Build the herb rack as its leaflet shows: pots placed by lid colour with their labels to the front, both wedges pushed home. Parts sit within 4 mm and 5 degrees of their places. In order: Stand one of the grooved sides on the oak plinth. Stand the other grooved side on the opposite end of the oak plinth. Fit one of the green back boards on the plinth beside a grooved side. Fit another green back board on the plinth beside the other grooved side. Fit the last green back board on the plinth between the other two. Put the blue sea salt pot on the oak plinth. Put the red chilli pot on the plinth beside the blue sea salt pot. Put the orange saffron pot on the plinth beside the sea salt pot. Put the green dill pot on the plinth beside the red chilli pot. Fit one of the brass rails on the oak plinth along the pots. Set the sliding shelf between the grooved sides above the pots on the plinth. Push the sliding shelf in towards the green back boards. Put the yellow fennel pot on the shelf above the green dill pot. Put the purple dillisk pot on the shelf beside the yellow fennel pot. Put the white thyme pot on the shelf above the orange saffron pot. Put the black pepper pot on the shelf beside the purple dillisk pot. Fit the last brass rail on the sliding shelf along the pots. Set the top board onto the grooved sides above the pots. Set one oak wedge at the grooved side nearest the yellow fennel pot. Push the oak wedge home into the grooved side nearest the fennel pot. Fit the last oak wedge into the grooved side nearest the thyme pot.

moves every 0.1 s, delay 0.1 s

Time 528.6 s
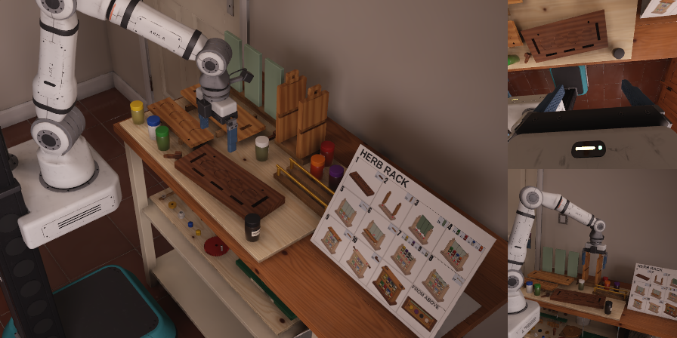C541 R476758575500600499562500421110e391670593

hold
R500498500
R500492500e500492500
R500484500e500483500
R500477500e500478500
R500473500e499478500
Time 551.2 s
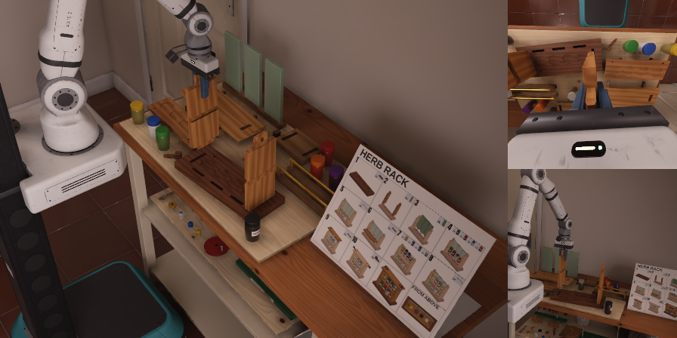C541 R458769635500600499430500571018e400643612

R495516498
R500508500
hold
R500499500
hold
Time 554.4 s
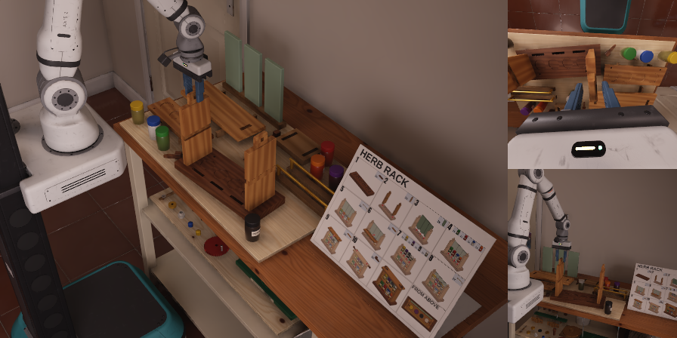C541 R458764636501600500427501568036e396642611

R520475540500482501500
R519485552500478502500
R518493559500475503500
R517499561500474503500
R515502561500474502500
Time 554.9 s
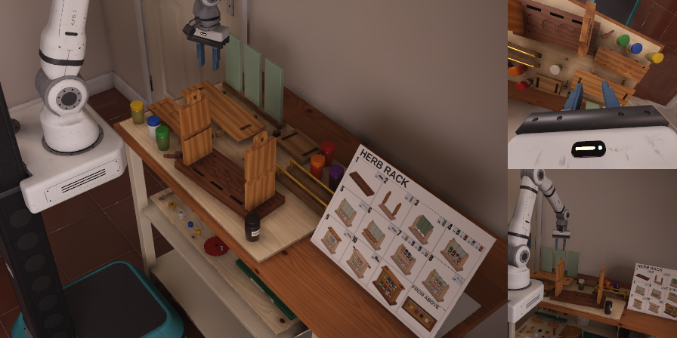C541 R468756662497600499406498534036e405646622

R514504561501475501500
R513504562501475501500
R513505562501475501500
R512505562501474500500
R512505562501474500500
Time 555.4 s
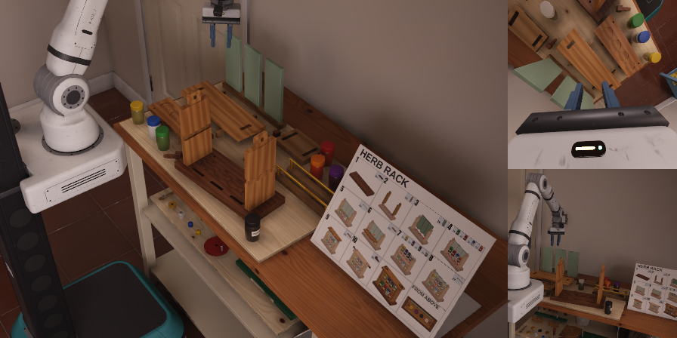C541 R474758695496600497401496488036e417657641

R511506561502475499500
R511508561502475499500
R510510559502475498500
R509514552502478498500
R506519540502484498500
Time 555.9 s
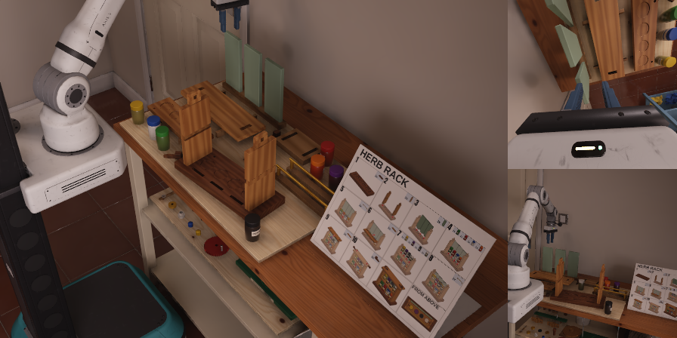C541 R479762727499600498416498446036e424673660

R504520524502490498500
R502517510
R501511502
R500505499500500500500
R500502499
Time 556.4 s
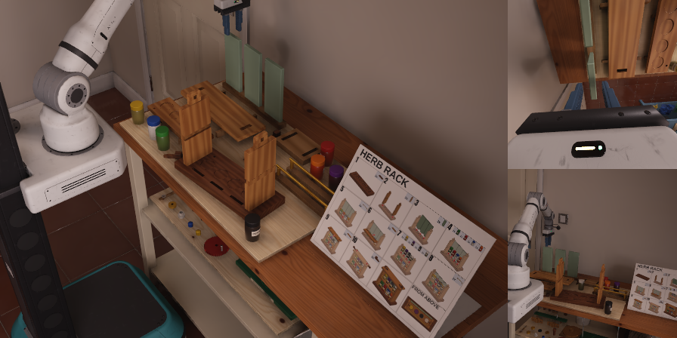C541 R481770733501600499421500439036e426680665

hold
hold
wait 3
R500506499
R500513499
R500520499
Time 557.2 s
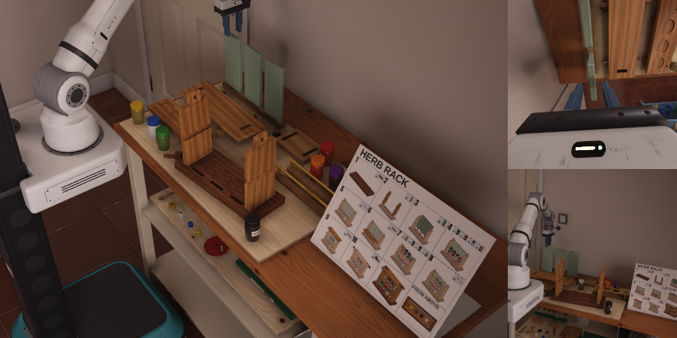C541 R481772733501600499421500439036e427681666

R500523500
R500520500
R500514500500500500464
R500507500
hold
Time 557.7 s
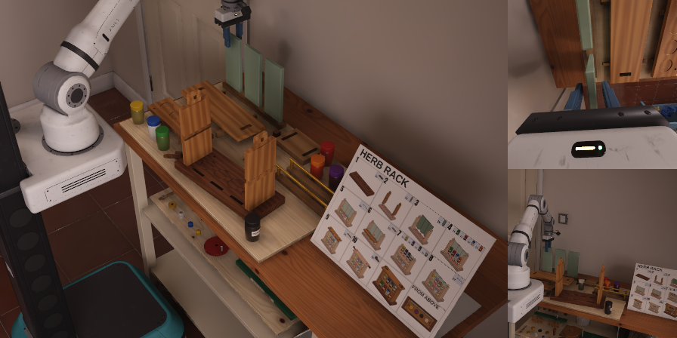C541 R481781733501600499421500439035e428684668

hold
hold
hold
R500498499
R500491499
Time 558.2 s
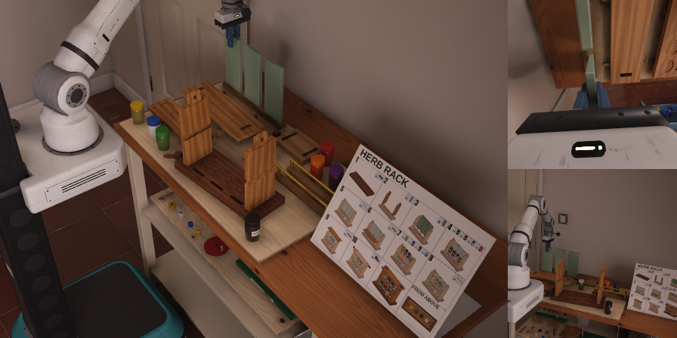C541 R481782733501600499421500439014e428684668

R500482499
R498472495
R496466488500499500500
R493460475500498500500
R490457462500498500500
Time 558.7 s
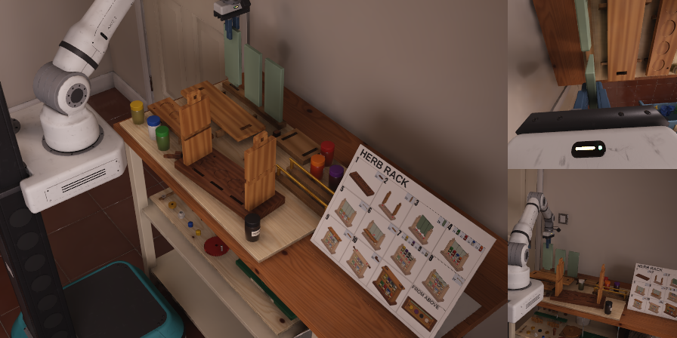C541 R480769729501600499422500438014e424674661

R489456453500497500500
R489458450500496500500
R490461449500497500500
R489463448500497501500
R489463447499496501500
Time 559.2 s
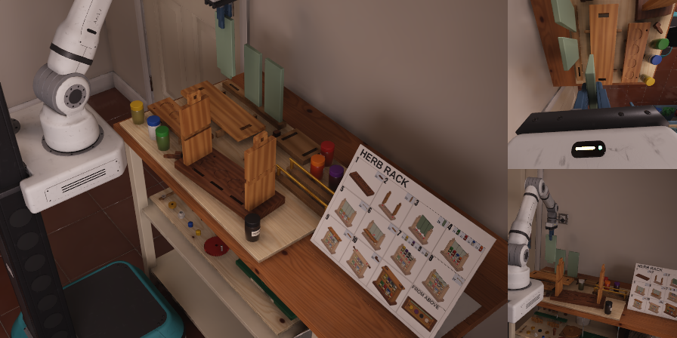C541 R474748704501600500425501434014e413654640

R488463446499496500500
R487464446499497500500
R486465446500497500500
R485466446500497500500
R485467446499497500500
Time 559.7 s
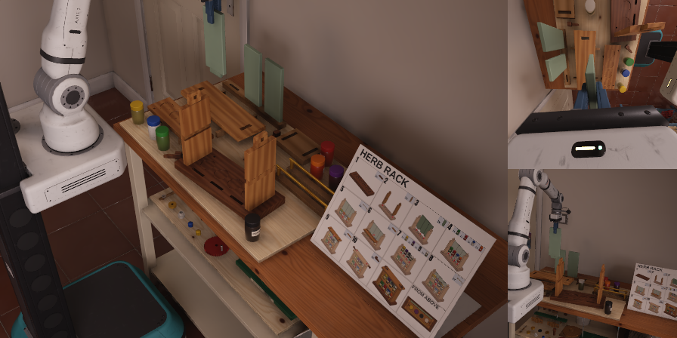C541 R468729676501600500429501429014e396643619

R483468445499497500500
R482469444
R480472443500498500500
R479477443
R477488442499498501500
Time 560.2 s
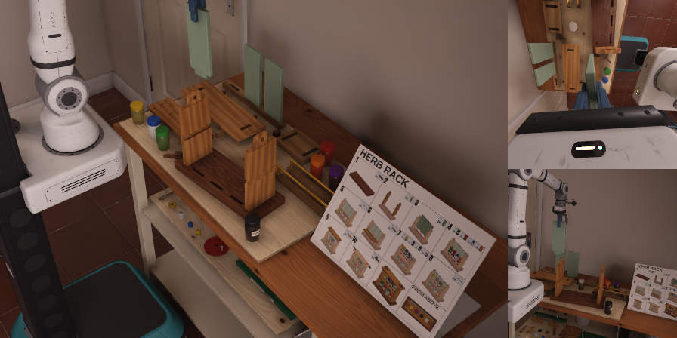C541 R458714646501600500433501426014e375640602

R476501442
R479520447498500501500
R484537454
R493551465499501501500
R500559475
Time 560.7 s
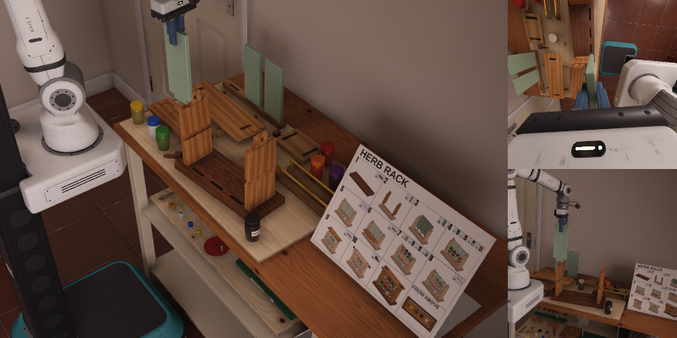C541 R448723619500600499433499426014e362641600

R505563484500502500500
R508564491
R509563495500502500500
R511561498500503500500
R510554500500503499500
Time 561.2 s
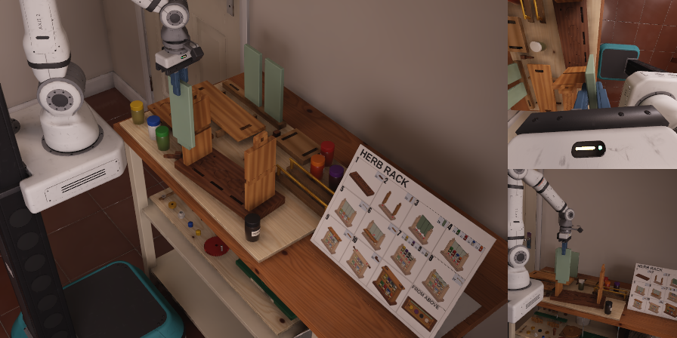C541 R451756613500600499431499428014e383640604

R507544501
R503531501
R501519500
R500509500
hold
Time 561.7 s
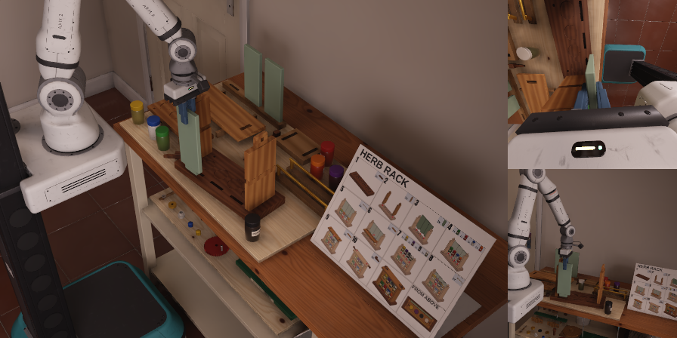C541 R454774613500600499429500429014e398642606

hold
hold
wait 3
R503500502
R506500505500501500500
R508501507
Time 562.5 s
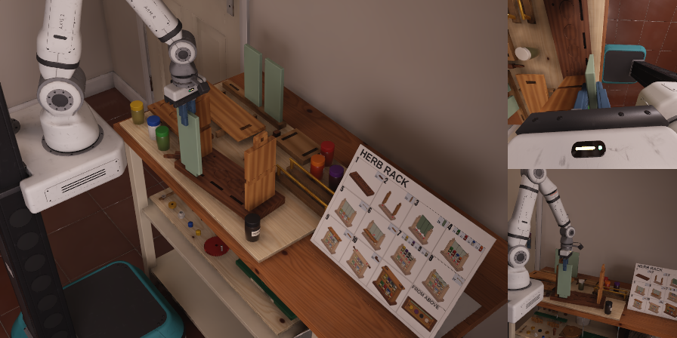C541 R455775614501600499429500429014e399642606

R508502508
R506504506
R503506504
R501508502
R500509501
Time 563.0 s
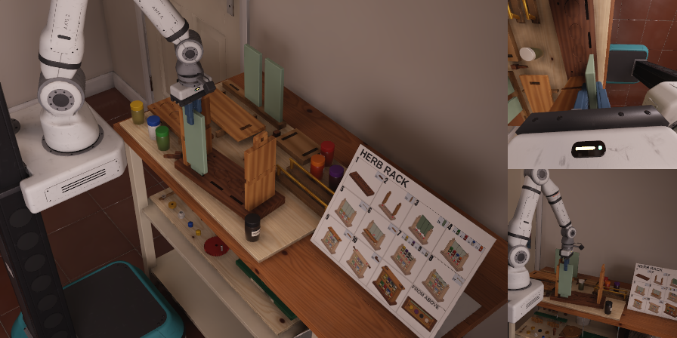C541 R458777617501600499429500430014e404644608

R500510500
R500511500
R499507500
hold
hold
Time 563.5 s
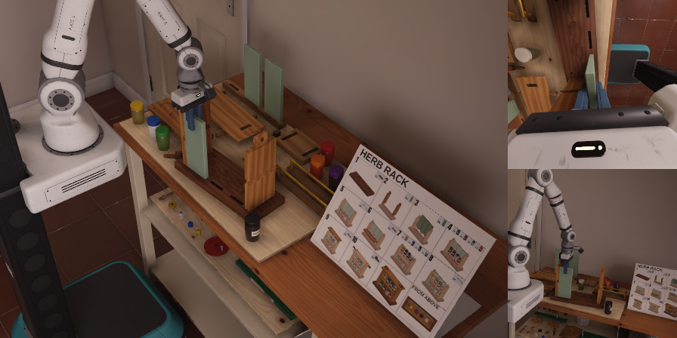C541 R458781617501600499429500430014e408645609

hold
R500501500500500500516
hold
hold
hold
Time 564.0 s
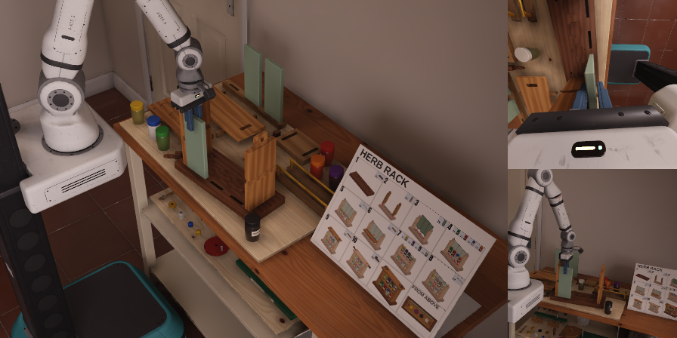C541 R457782617501600499429500430027e408645609

hold
hold
R500498500
R500491500
R500482500
R501475501
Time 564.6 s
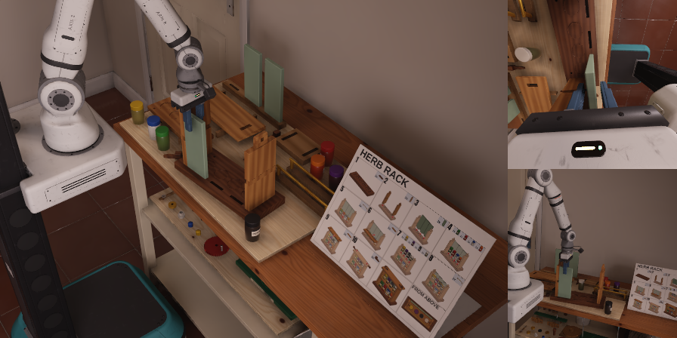C541 R457779617501600499429500430030e404644608

R502473502
R505475506500500501500
R508479510
R510483514
R512486517
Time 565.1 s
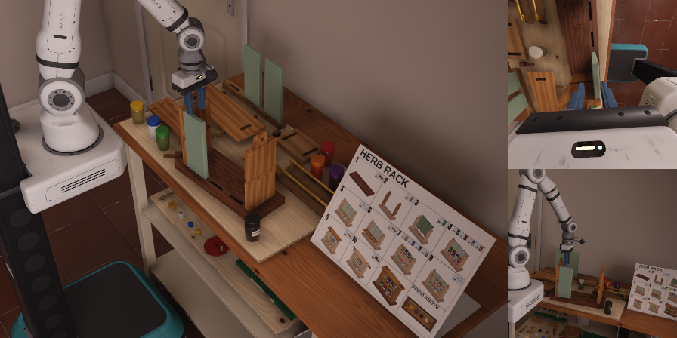C541 R460767620500600499429500430030e397642607

R515488522500500501500
R518490528
R523491538499500502500
R526492548499501502500
R527495555
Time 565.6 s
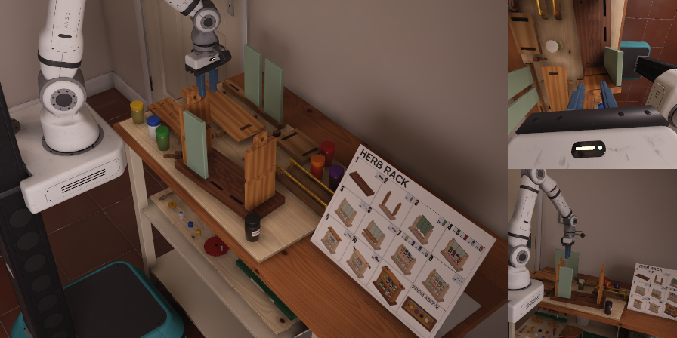C541 R469760636498600498429497430030e405644614

R526498557500502501504
R524499557
R524500558501502501500
R523501559501503500500
R522502559
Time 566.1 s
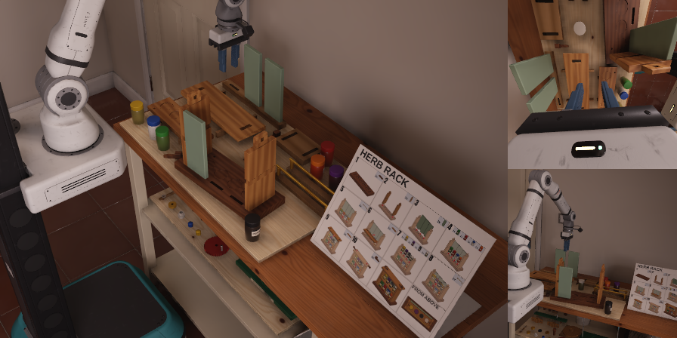C541 R483759666496600497426495433034e419653629

R520502558500502499500
R519502555501503499500
R516503547501503498500
R513503538501502498500
R509503530
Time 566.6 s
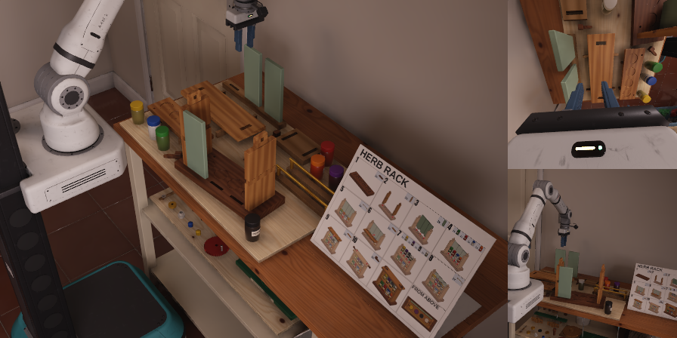C541 R492760694498600497423497436034e428665644

R508504525501501499500
R508506523501502498500
R507508522
R506511520501501499500
R505515516501501499500
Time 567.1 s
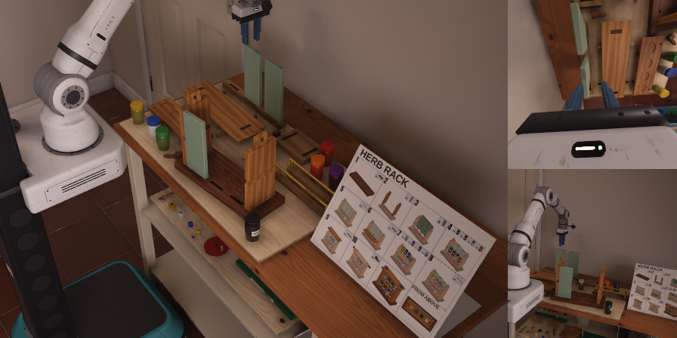C541 R496764708500600498422499438034e432673652

R503516509
R501513503
R500508500
hold
hold
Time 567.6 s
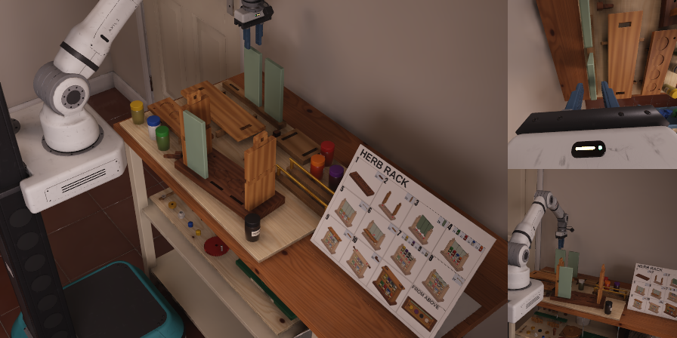C541 R497770711501600499421500439034e434676654

hold
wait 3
R500506499
R500513499
R500521500
R500524500
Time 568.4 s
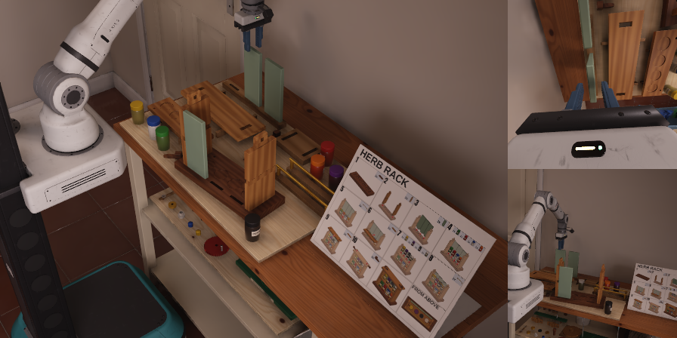C541 R497774711501600499421500439034e435678655

R500521500
R500514500500500500466
hold
R500502500
hold
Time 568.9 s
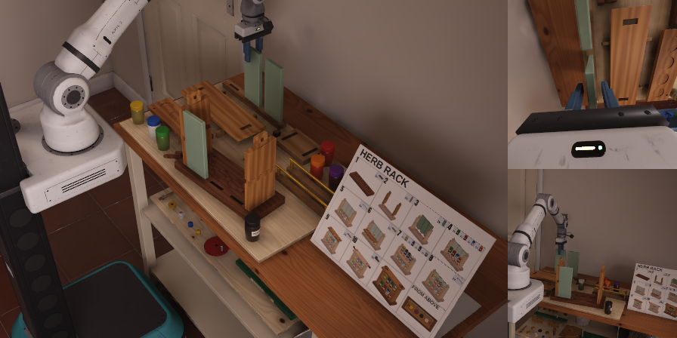C541 R497782711500600499421500439029e436680657

hold
hold
hold
hold
R500498500
R500491500
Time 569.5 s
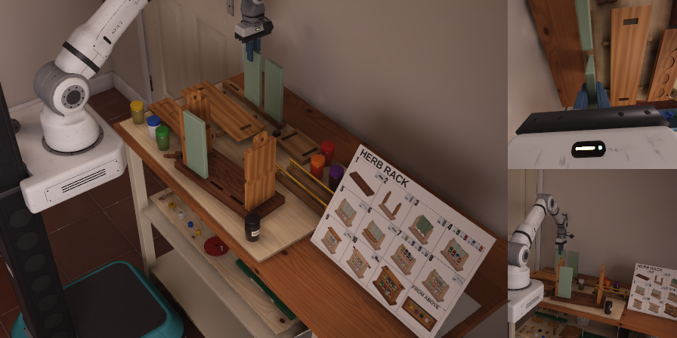C541 R498782711500600499421500439014e436680657

R499483498
R498476492
R497474483500499500500
R496476466
R494481449500498500500
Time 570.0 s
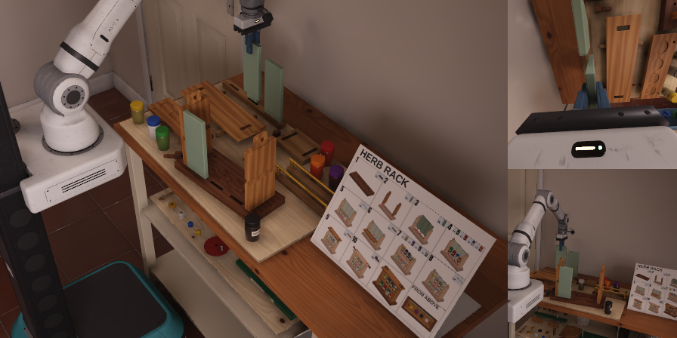C541 R496771704501600499422500438014e433672650

R493486439500497500500
R493490437
R493493437499498500500
R492494436499498500500
R491494436500498500500
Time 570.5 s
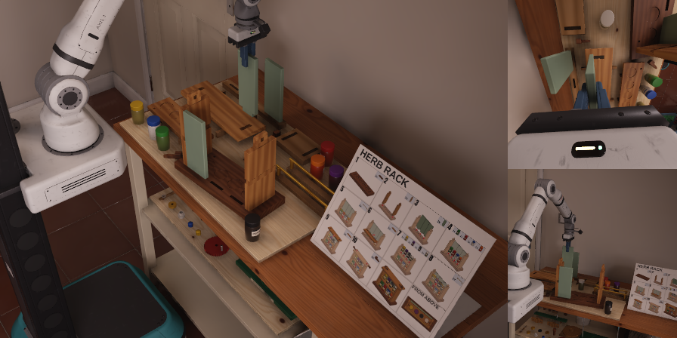C541 R493766671501600499424500434014e425657632

R491495436500498501500
R492496436499498501500
R493498436499498500500
R493498436
R493498436500499500500
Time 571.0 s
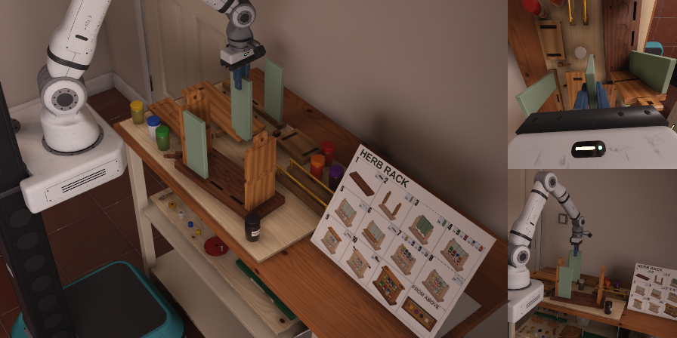C541 R489764637501600500427500432014e418650616

R492499436
R492500437499499500500
R491501436499499500500
R491502437
R492505439500499501500
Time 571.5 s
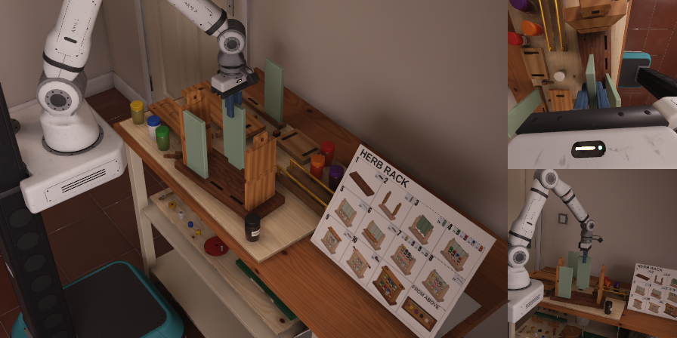C541 R484765603501600500428500431014e413647603

R493509445
R497513457499499500500
R500517471
R502517485
R502515495
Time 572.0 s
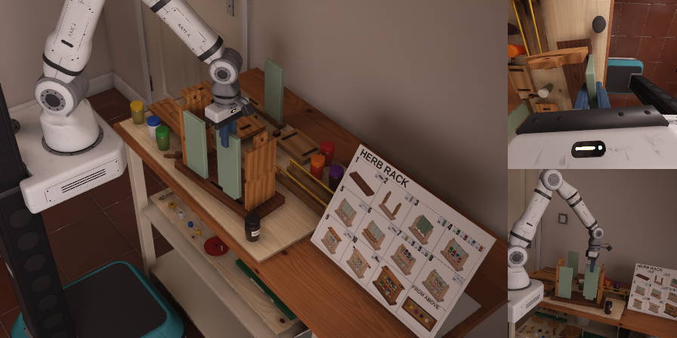C541 R483772584500600499429500430014e418649595

R500509500
hold
R500499500
hold
hold
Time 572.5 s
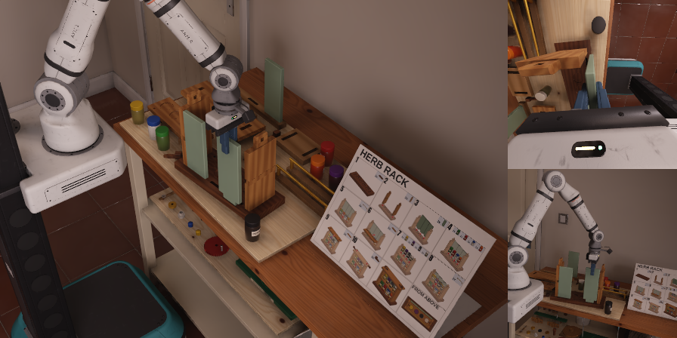C541 R483774583500600499429500430014e419650595

R500500500
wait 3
R502500503
R505500506500499500500
R507500508
R508501508
R507504506
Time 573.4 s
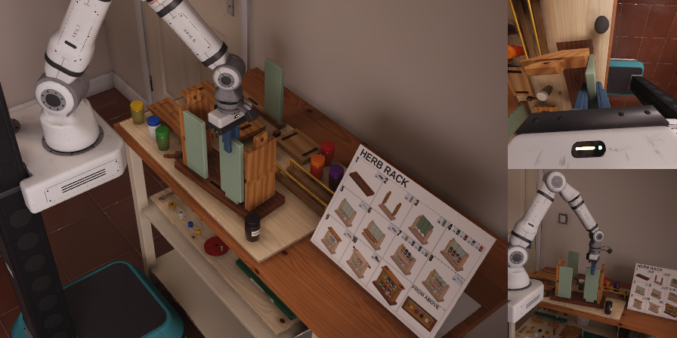C541 R485775586500600499429499429014e421651596

R505506503
R502508501
R500509500
R499511500
R500511500
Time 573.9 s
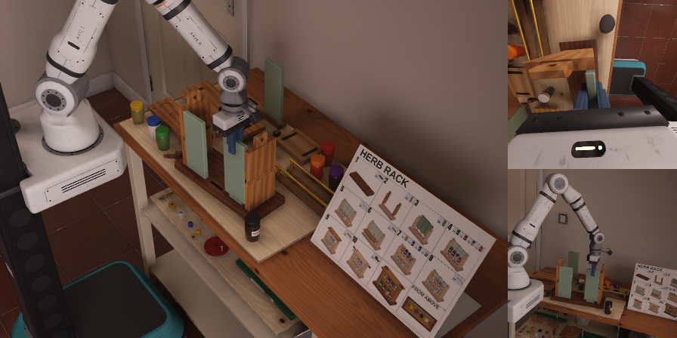C541 R487779587500600499429500429014e425653596

R500507500
hold
hold
R500501500500500500516
hold
hold
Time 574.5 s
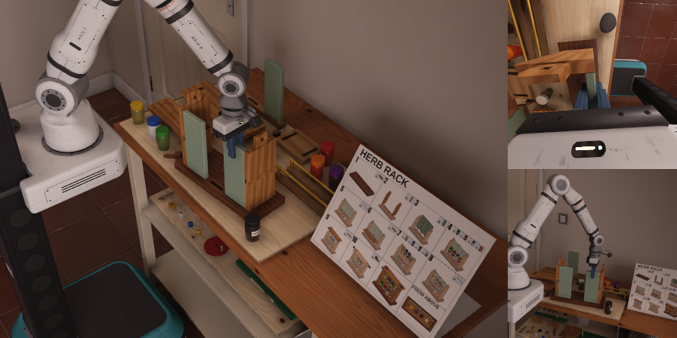C541 R487781587500600499429500429014e426653596

hold
hold
hold
R500495500
R500486500
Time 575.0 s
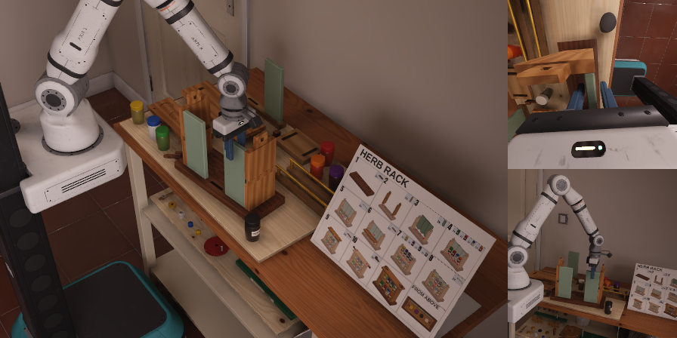C541 R487781587500600499429500429030e426653596

R500477500
R500473501
R502474505
R504478511
R505483516500501501500
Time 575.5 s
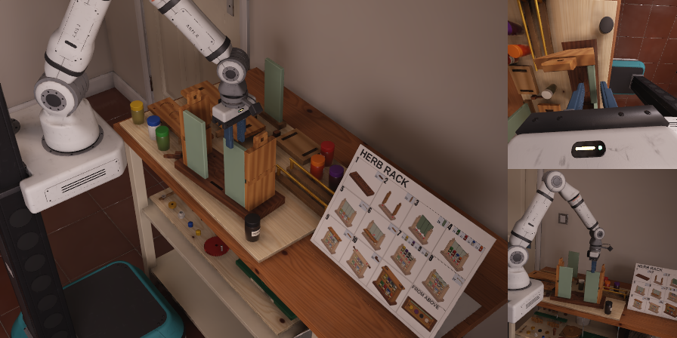C541 R487769589501600499429500429030e418649598

R506487520
R508490524500500501500
R510492528500500502500
R513494537500501502500
R517495548500501502500
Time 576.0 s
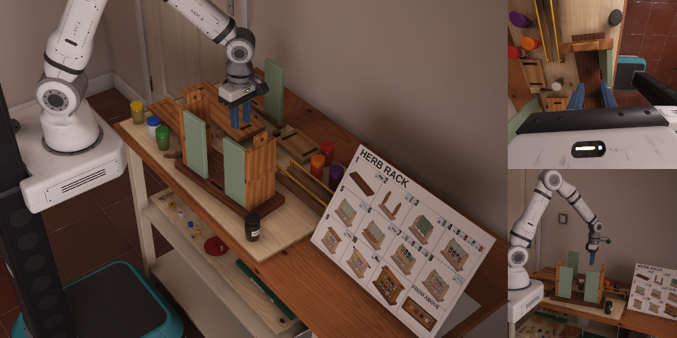C541 R492763601498600499429498430030e419649603

R518495556500501502500
R518497560500502501500
R518498561500502501504
R517498561500502501500
R517499561500502500500
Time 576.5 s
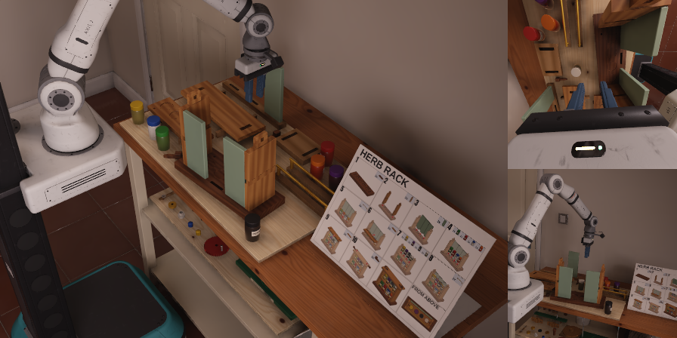C541 R501761631495600498427495432030e428655616

R516500562501502499500
R515500561501502499500
R515500560501502499500
R513500555500502498500
R511501548501502498500
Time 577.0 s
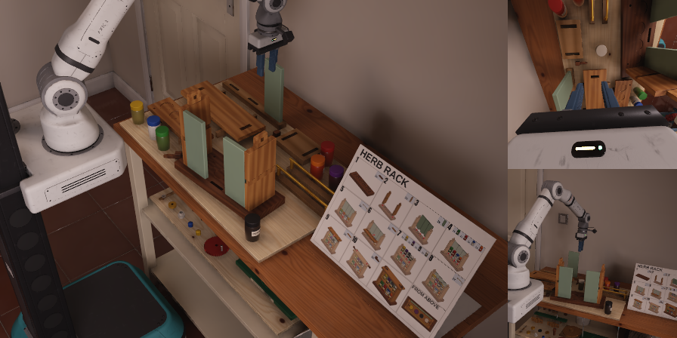C541 R509761664496600498424496435034e436664631

R508502538501502498500
R506503530
R505503525501501499500
R505505524501501499500
R505508522501502498500
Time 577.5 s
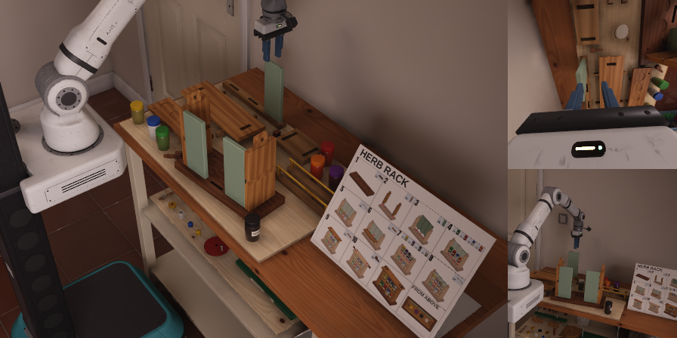C541 R513762682499600499422498437034e439671640

R504512520
R503514514
R501515506
R500512501
R499505500500500499500
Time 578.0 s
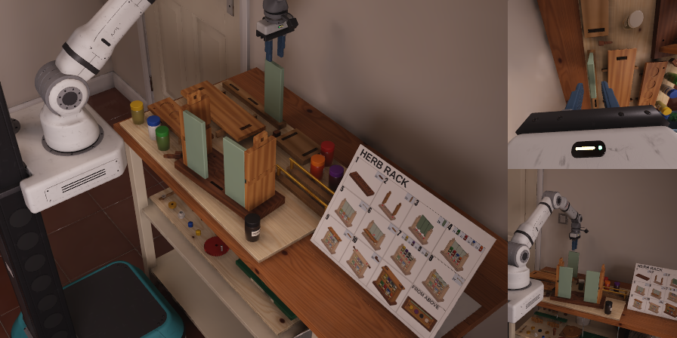C541 R514769689500600499421500438034e442676644

hold
hold
R500500499
hold
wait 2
R500506500
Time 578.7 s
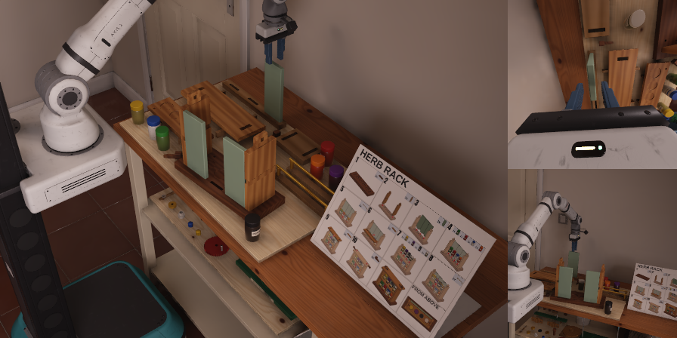C541 R514770689501600499421500438034e441676644

R500513500
R500521500
R500524500
R500521500
R500514500500500500466
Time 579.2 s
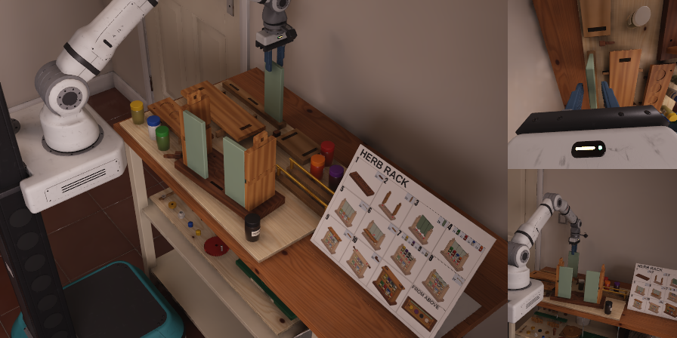C541 R514779689501600499421500438034e444680645

R500507500
R500502500
hold
hold
hold
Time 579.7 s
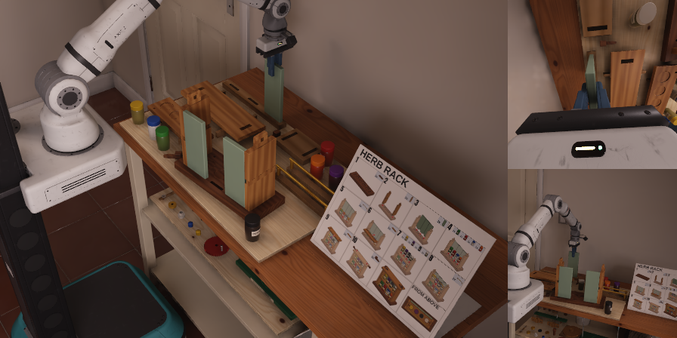C541 R514782689501600499421500438014e445681646

R500498500
R500492500
R500483499
R498476494500498500500
R496472486500496500500
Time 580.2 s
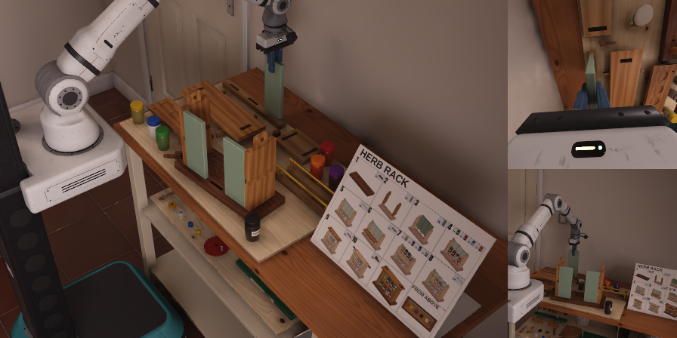C541 R514776689501600499422500437014e443678644

R492471470500492500500
R487473455500487501500
R483477446500484501500
R482481443500483500500
R481485442499483500500
